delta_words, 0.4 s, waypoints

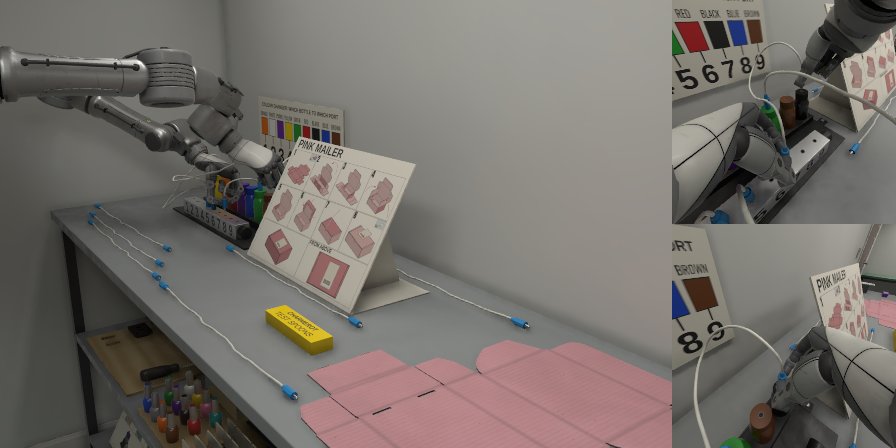R -148 378 1638, 31 86 41, 80 0 -60, 1, tips 18 38 122, 19 62 123, 7 48 68, -12 47 60. L -293 436 1699, 9 86 -50, -99 0 -17, 1, tips 18 -39 122, 19 -63 124, 7 -49 68, -11 -47 60. Base. Camera 1361, 0 28 96, 100 1 0

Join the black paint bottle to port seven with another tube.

R right 1 near 1 close 1t501506498i501494497m500500500r500500500 L near 2 close 1t501494498i501506498m500501500r500501500 B500500500
